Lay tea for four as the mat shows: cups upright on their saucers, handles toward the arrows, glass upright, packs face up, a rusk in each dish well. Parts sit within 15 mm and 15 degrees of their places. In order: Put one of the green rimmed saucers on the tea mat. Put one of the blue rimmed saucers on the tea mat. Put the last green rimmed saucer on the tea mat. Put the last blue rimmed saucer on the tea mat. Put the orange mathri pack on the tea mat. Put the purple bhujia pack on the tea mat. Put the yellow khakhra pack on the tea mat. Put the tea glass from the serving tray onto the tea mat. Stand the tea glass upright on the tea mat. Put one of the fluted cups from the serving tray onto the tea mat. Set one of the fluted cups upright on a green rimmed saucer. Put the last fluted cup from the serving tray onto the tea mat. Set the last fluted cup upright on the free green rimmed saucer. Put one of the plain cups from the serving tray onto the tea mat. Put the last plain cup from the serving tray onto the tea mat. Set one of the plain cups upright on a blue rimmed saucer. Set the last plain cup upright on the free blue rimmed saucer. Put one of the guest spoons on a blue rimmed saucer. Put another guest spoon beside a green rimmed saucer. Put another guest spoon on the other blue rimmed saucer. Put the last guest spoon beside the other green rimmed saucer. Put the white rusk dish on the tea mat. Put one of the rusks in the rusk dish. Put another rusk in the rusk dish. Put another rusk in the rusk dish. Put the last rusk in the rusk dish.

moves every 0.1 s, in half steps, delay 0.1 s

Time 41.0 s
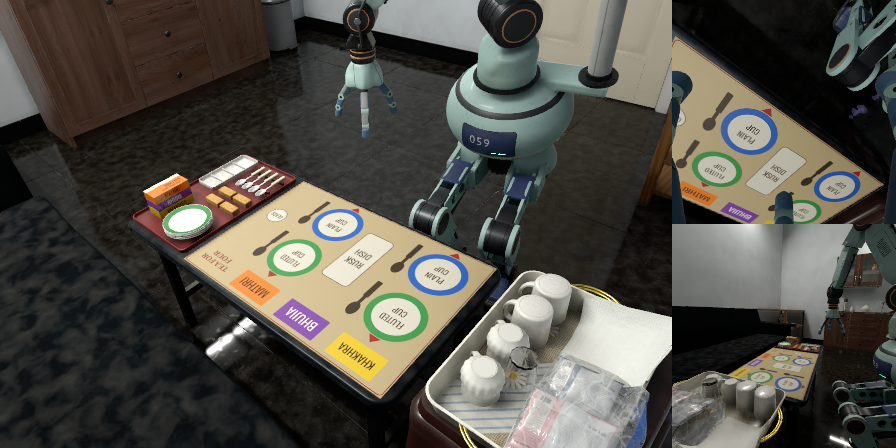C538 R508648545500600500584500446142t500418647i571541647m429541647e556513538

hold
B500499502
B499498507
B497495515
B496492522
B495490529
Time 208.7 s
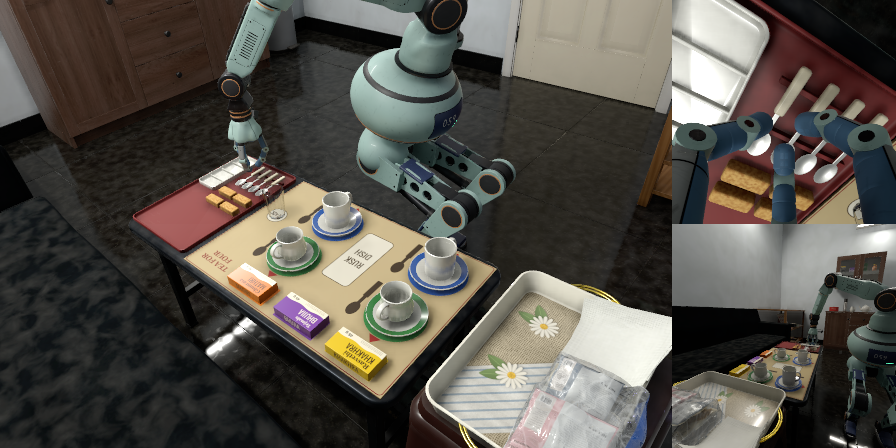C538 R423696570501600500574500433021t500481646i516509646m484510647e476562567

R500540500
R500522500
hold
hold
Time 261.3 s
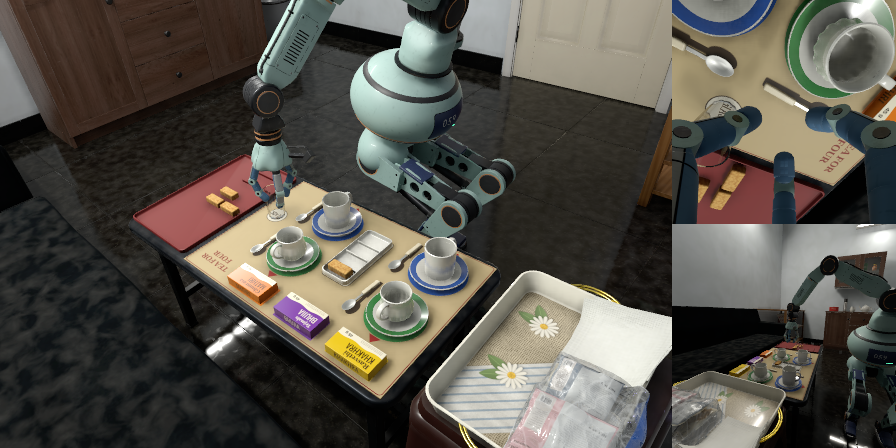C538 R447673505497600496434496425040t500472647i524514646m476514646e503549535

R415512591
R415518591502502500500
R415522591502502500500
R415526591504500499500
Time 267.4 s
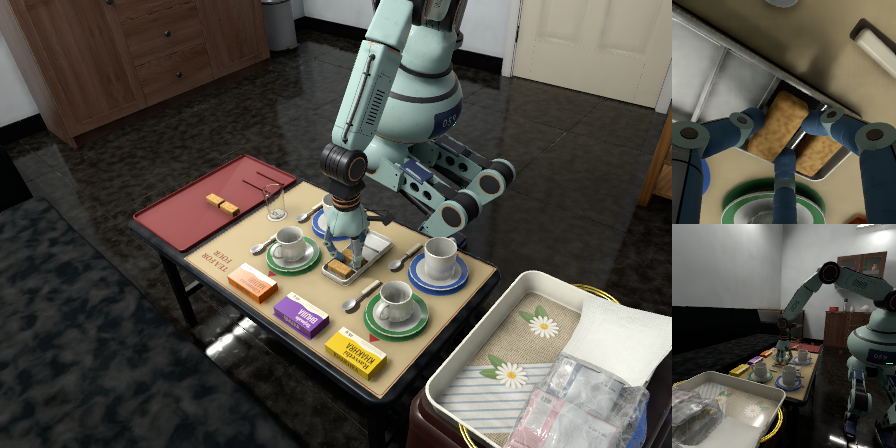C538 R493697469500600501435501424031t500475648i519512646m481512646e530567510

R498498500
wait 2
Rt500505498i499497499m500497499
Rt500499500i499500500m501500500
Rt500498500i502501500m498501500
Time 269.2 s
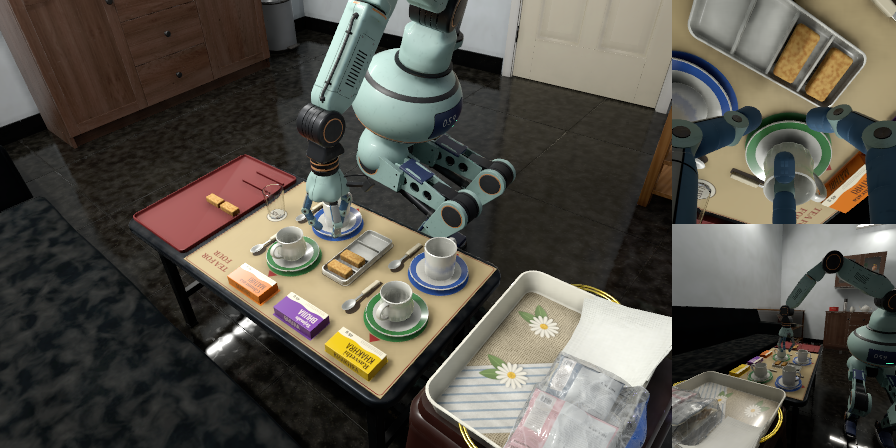C538 R478677480500600500434500425040t500472647i524514646m476514646e523551520

R400470572
R400478574500502500500
R398484576
R398494574
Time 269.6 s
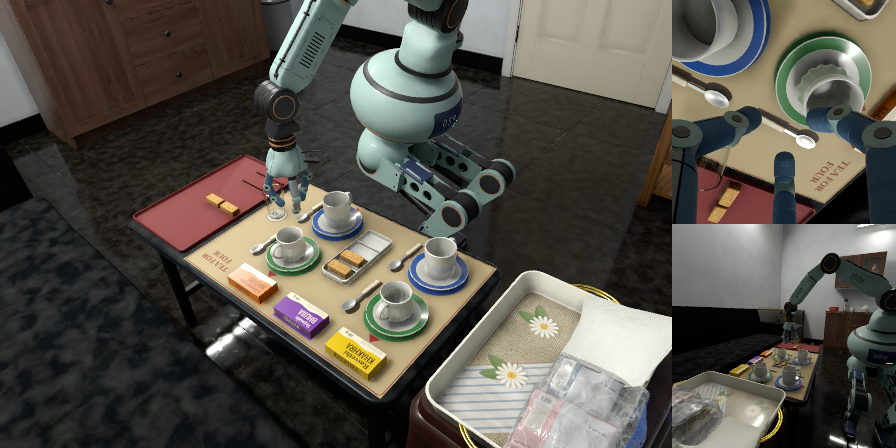C538 R456672496501600499434500425040t500472647i524514646m476514646e510549530

R396502573
R398512574502502502500
R398518574
R398524572
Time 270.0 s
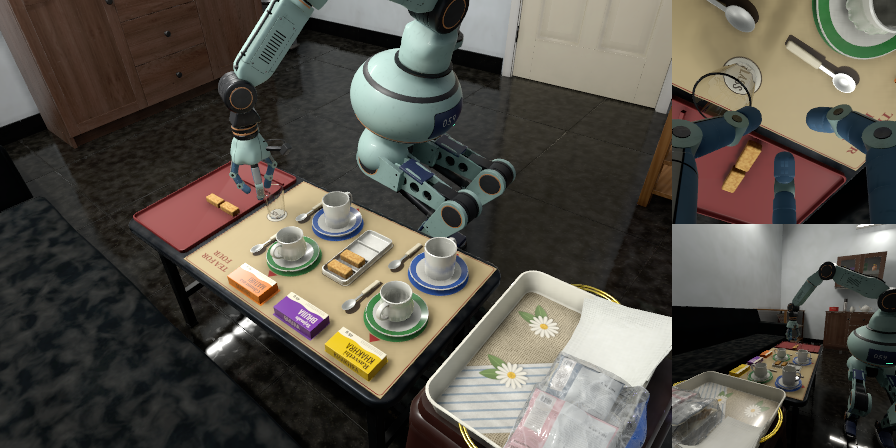C538 R433674513501600500433501426040t500472647i524514646m476514646e495556539

R402530571
R413540565
R428548552
R455552531498502502500
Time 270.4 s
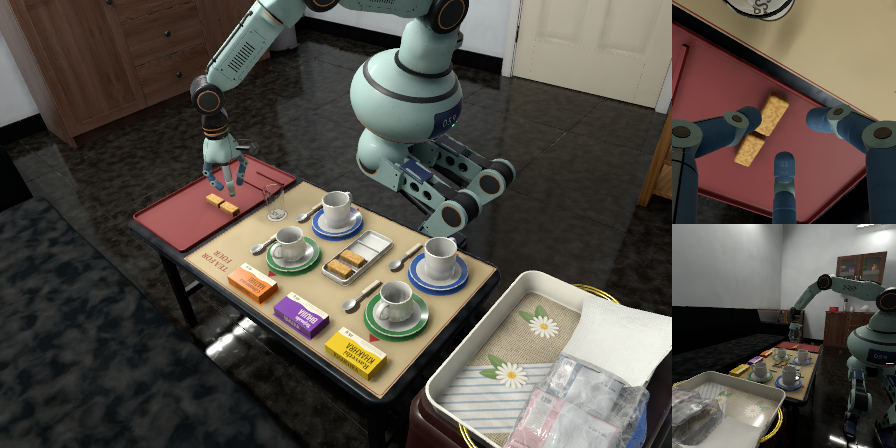C538 R413684528501600500433501426040t500472647i524514646m476514646e482569548

R482546512
R496524501500500502500
R500508500
hold
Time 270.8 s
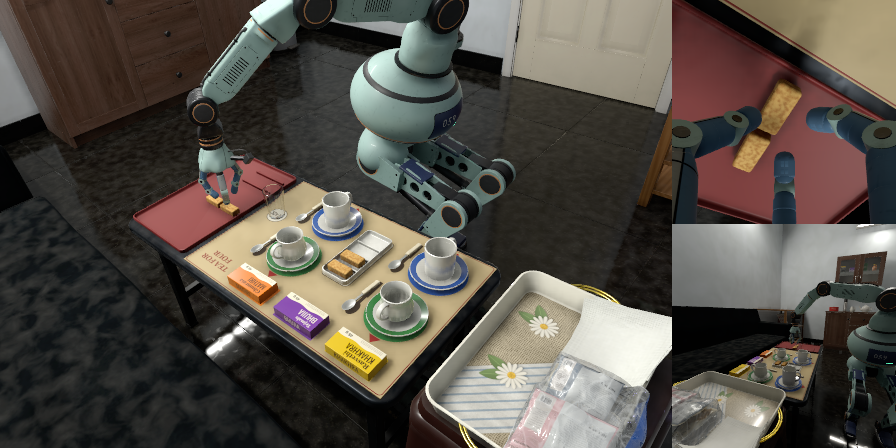C538 R411688529500600500433500426040t500472647i524514646m476514646e479575549

hold
R498524500t500496500i504502500m496502500
R494546503
R494550501t500497500
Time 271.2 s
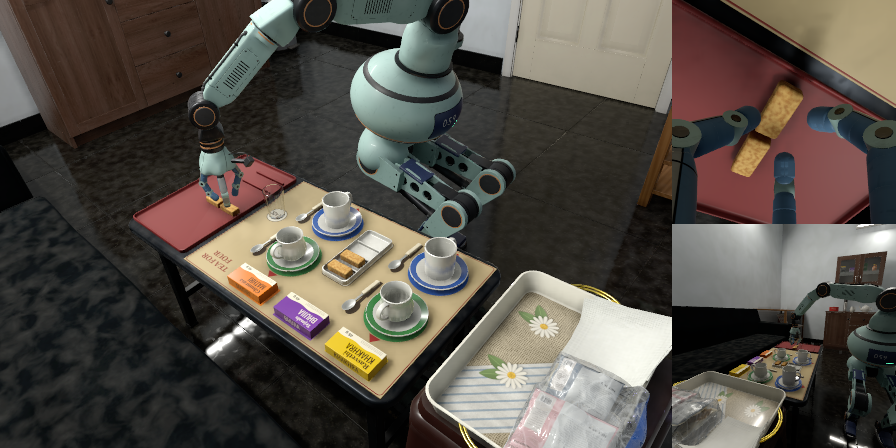C538 R411695529500600500433500426047t500468647i527516646m473516646e478579549

R498540500
R500522500
hold
hold
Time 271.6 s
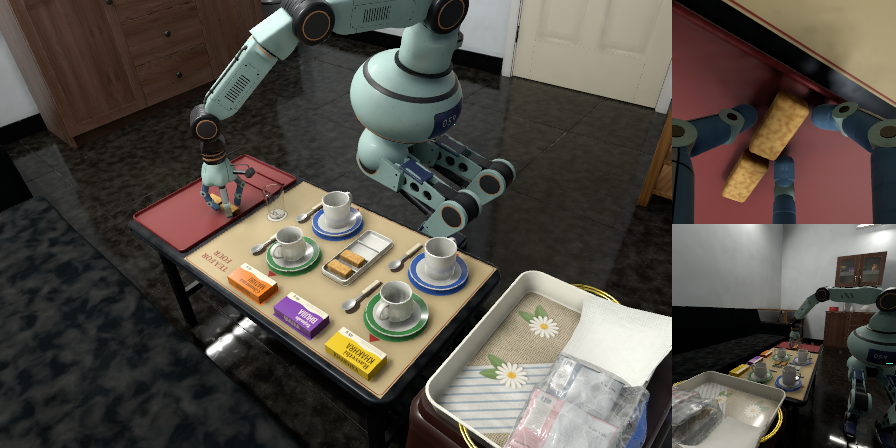C538 R411699529500600500433500426048t500468647i528517646m472516646e477584550

hold
Rt500512500i491494500m510494500
hold
Rt500512500i490494500m510494500
Rt500499499i490494500m499500499
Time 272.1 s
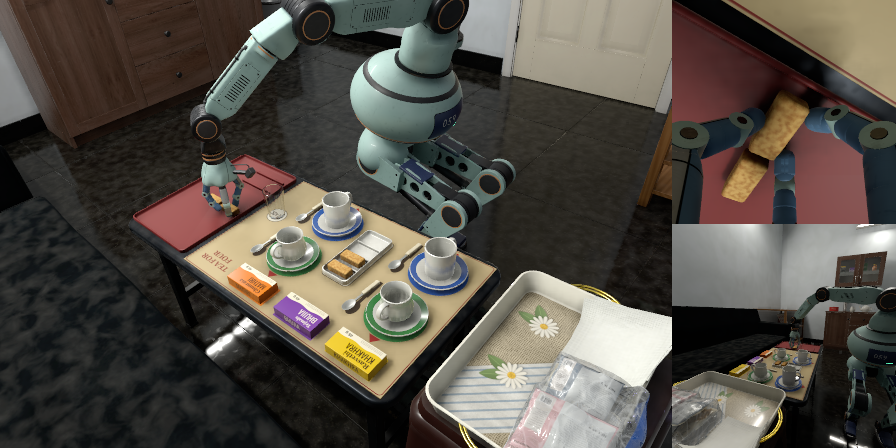C538 R411699529500600500433500426034t500475648i522514647m479513648e477584550

Rt500504498i498498499m503497498
Rt500509497i497496497m507494497
Rt500510497i495495496m508494497
hold
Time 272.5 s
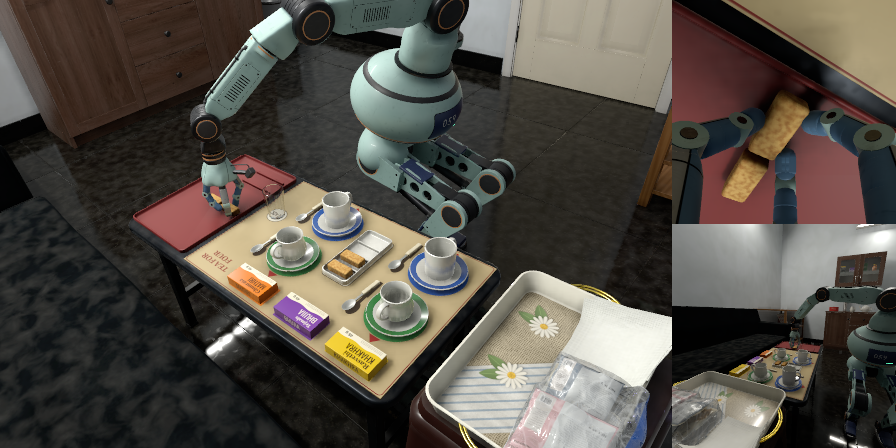C538 R411699529500600500433500426031t500475647i519513646m481513646e477584550

hold
Rt500509497
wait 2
R500474500
R504446499
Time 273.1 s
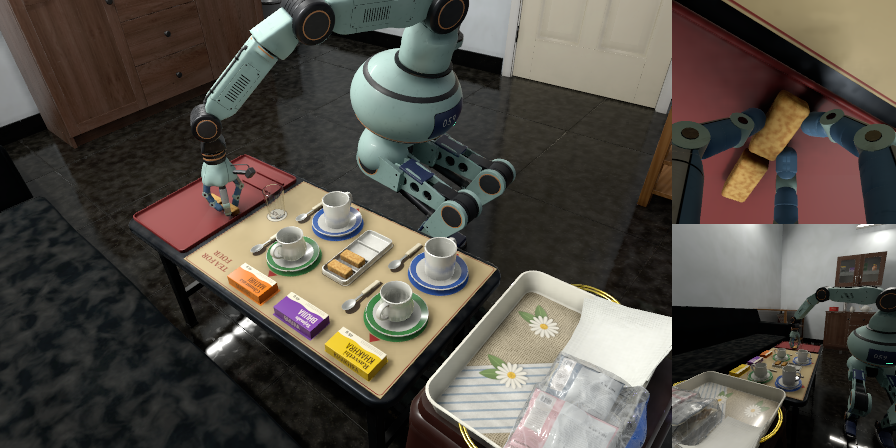C538 R411698529500600500433500426030t500475647i518513646m482513646e478582550

R515416491
R531402482
R561412466
R588436451
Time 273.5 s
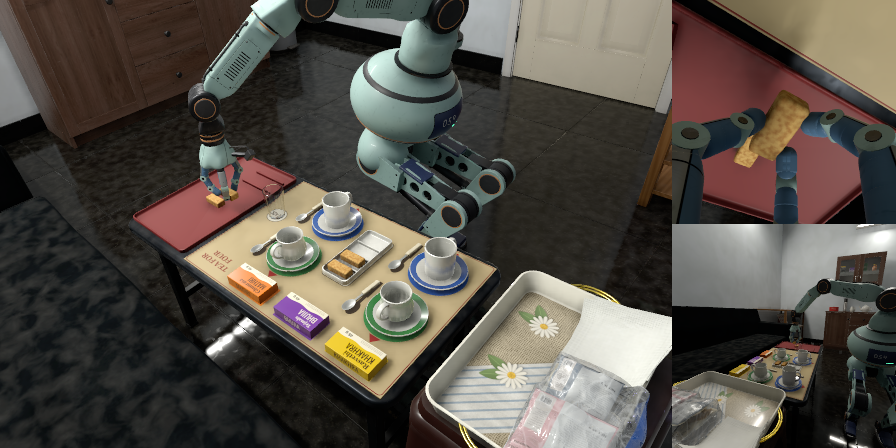C538 R416680526500600500432499426030t500475647i518513646m482513646e485563546

R601460440
R608476437
R610486436500498498500
R614492436
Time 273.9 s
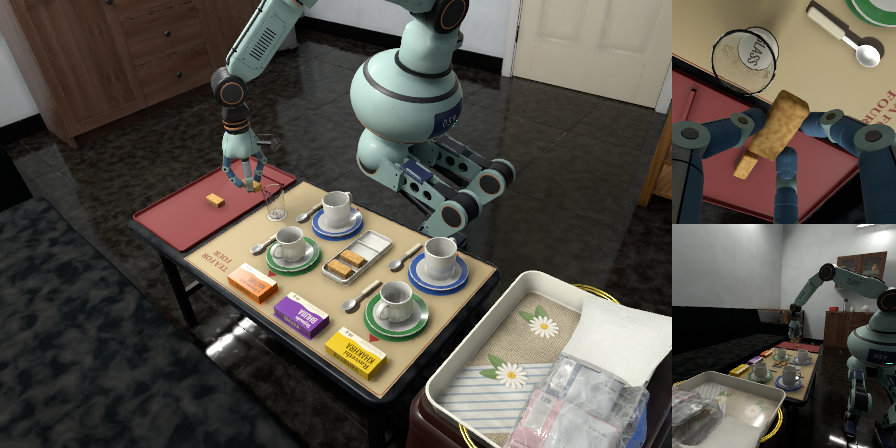C538 R441671511499600500433499426030t500475647i518513646m482513646e501550537

R612502436
R610510436
R608518437
R608524437
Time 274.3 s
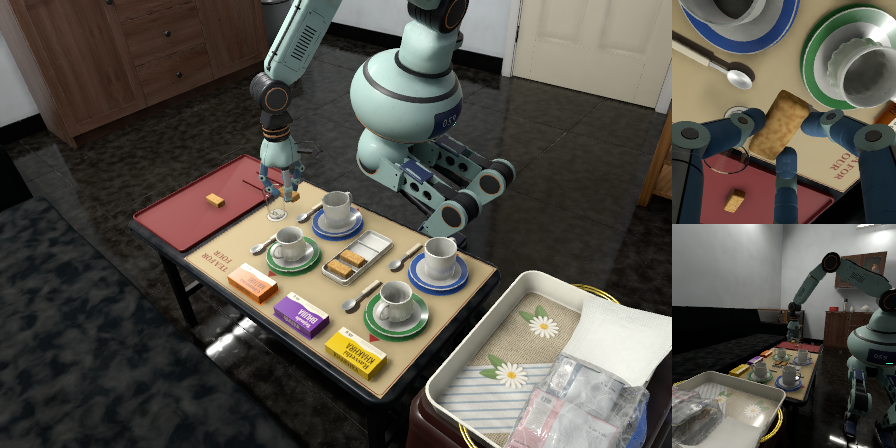C538 R463673499499600500433500426030t500475647i518513646m482513646e516546528

R608532437500498498500
R604536438
R603540440
R599546443
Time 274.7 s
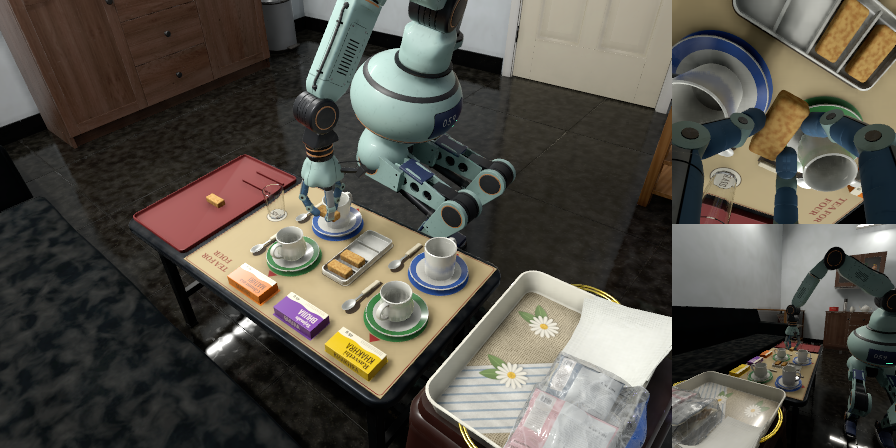C538 R489681483500600500434500425030t500475647i518513646m482513646e529549519

R571558458
R542570476
R518560488
R506542497
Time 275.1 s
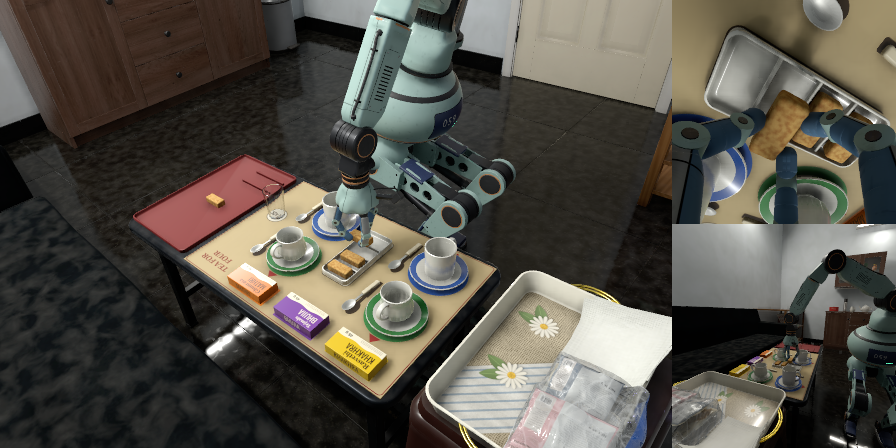C538 R500695477500600501434500425030t500475647i518513646m482513646e534559512

R500520500
hold
hold
Rt500507498i497496498m504496498
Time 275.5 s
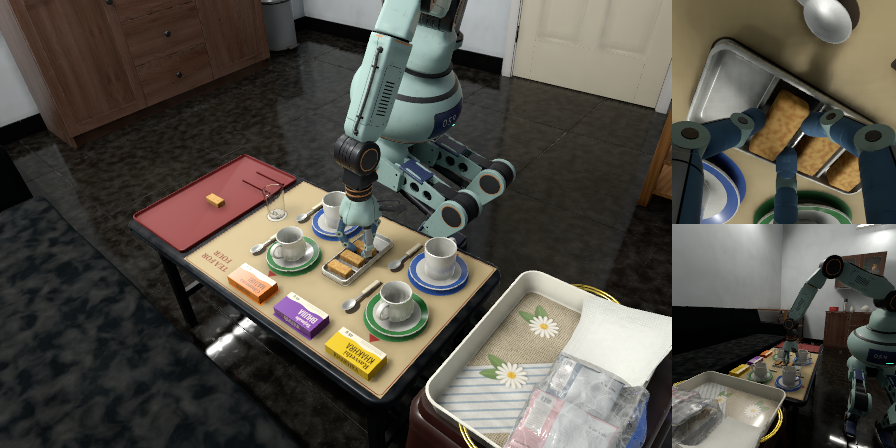C538 R501697477500600500434500425030t500475647i518513646m482513646e534561511

Rt500502499i499499499m501499499
Rt500499500i501501500m499500500
Rt500497500i503502500m497501500
Rt500496500i504502500m496502500
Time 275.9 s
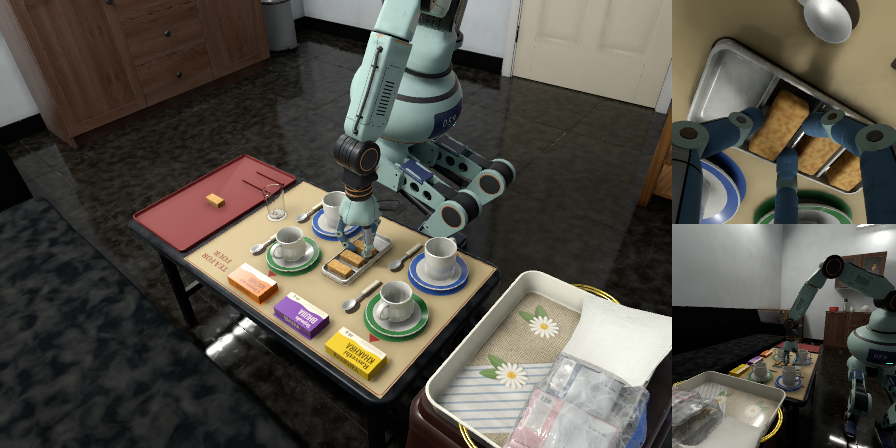C538 R500697477500600500434500425033t500473648i519514646m481514646e533561511

hold
Rm497501500
Rt500500499i502499500m498500500
Rt500501499m498499500
R500496500
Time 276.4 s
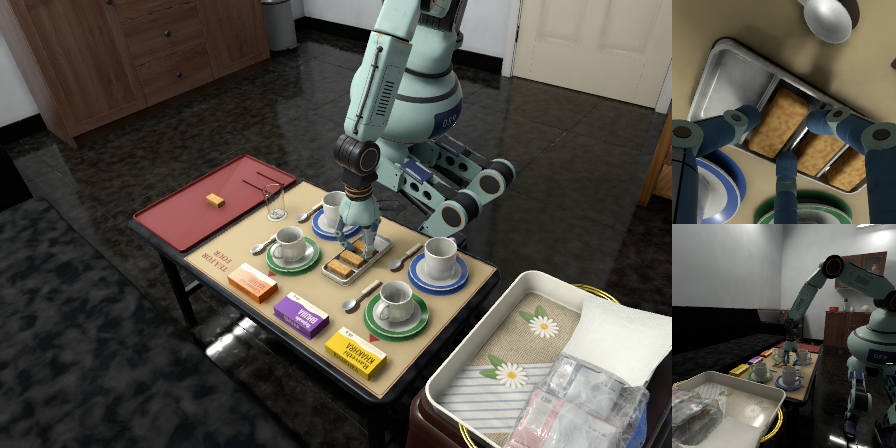C538 R500697477500600500434500425040t500471647i523515646m477515646e533561511

R498476500t500501500i501500501
R493450503t500501500
R474426515
R451416532i500499500
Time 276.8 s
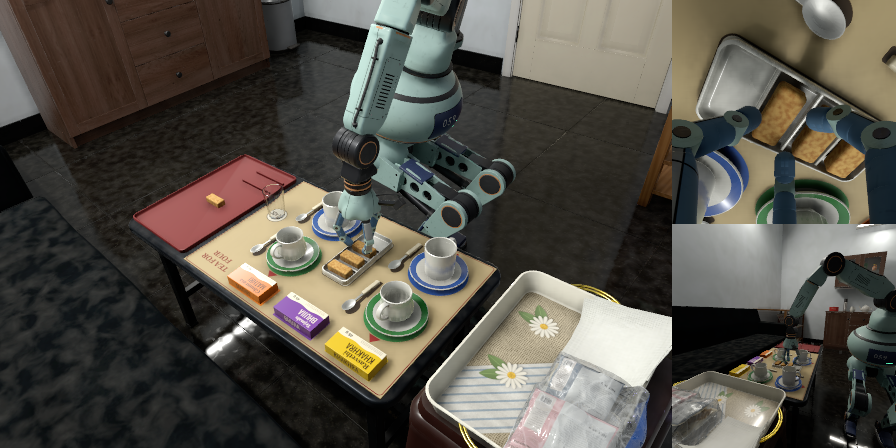C538 R499689478500600500434500425040t500472647i524515647m477514646e534553515

R425430547
R405452559
R396464564
R394466565
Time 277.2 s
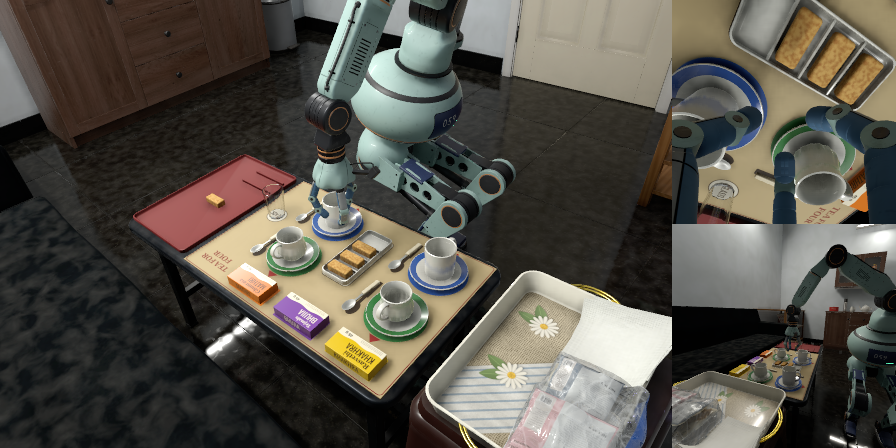C538 R482676489501600500434500425040t500472647i524514647m476514646e523545524

R394474565
R393482567
R391490567502502502500
R390498565
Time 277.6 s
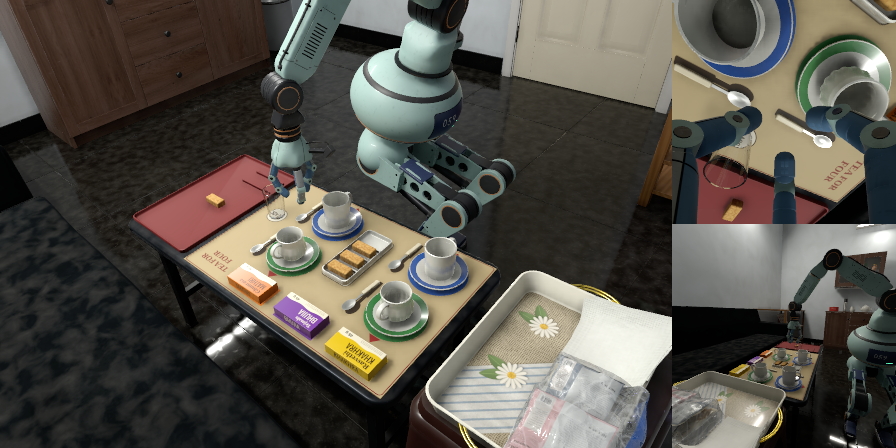C538 R458670503501600499434500425040t500472647i524514647m476514646e509545533

R392510565
R393520567
R396530564
R396536562
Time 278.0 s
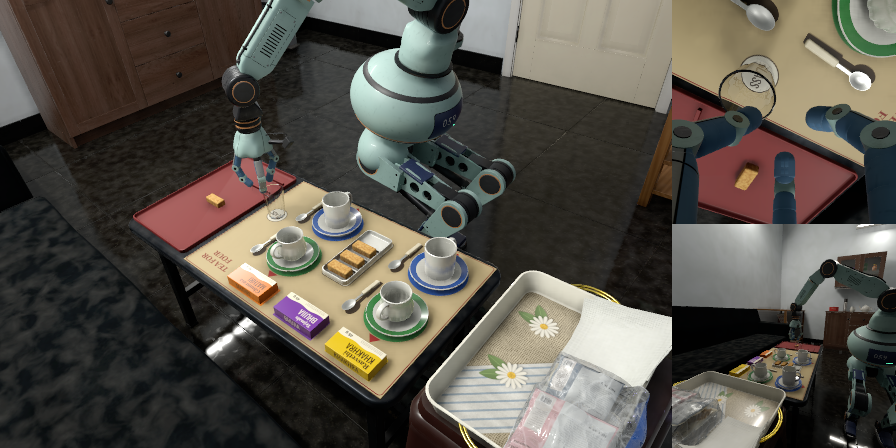C538 R434673518501600500433501426040t500472647i524514647m476514646e493554542

R398542562
R400546562
R405544559
R414540553
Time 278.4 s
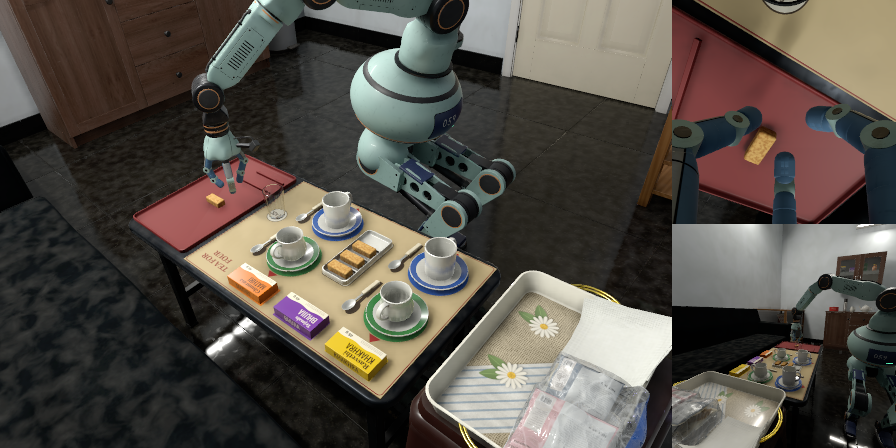C538 R409683533501600500433501426040t500472647i524514647m476514646e478572552

R432530541
R456520525
R478510512
hold
